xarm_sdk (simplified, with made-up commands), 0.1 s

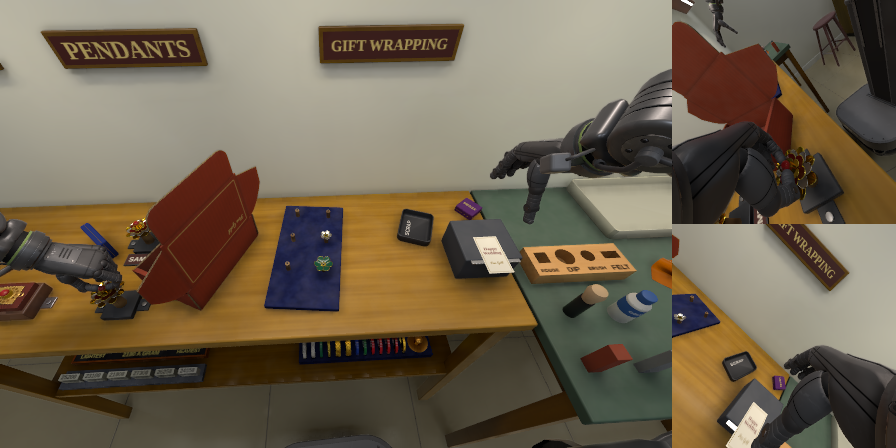R 435 -312 257, 0 0 -100, 100 0 0, 81, tips 13 -10 103, 18 89 104, 3 90 105, -11 90 102, -24 88 86. L 441 405 68, 0 0 -100, -7 100 0, 3, tips 16 -28 90, 15 -50 92, 5 -37 60, -9 -34 54, -18 -33 48. Base. Camera 131 -7 568, 65 -6 -76, -9 -100 0
right.set_servo_cartesian([435.4, -312.0, 257.1, -179.9, -0.1, 90.0])
right.set_gripper_position(850)
right.move_thumb(12.5, -10.3, 103.3)
right.move_index(17.8, 89.0, 104.3)
right.move_middle(3.3, 89.6, 105.3)
right.move_ring(-10.5, 89.9, 102.2)
right.move_little(-23.7, 87.8, 85.8)
left.set_servo_cartesian([440.7, 404.7, 67.7, -179.9, -0.1, -175.9])
left.set_gripper_position(31)
left.move_thumb(15.5, -27.8, 89.5)
left.move_index(15.0, -50.0, 91.6)
left.move_middle(5.3, -36.7, 59.9)
left.move_ring(-8.6, -34.0, 53.8)
left.move_little(-17.9, -32.6, 48.2)
base.move(0.0, 0.0, 0.0)

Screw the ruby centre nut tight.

right.set_servo_cartesian([434.7, -311.9, 257.2, -179.9, 0.0, 90.0])
left.set_servo_cartesian([439.4, 403.9, 68.0, -179.9, -0.2, -190.6])
left.set_gripper_position(0)
left.move_thumb(17.3, -48.7, 76.5)
left.move_index(20.1, -26.9, 74.6)
left.move_middle(5.4, -36.7, 58.2)
left.move_ring(-8.6, -34.0, 52.1)
left.move_little(-16.9, -33.6, 46.3)
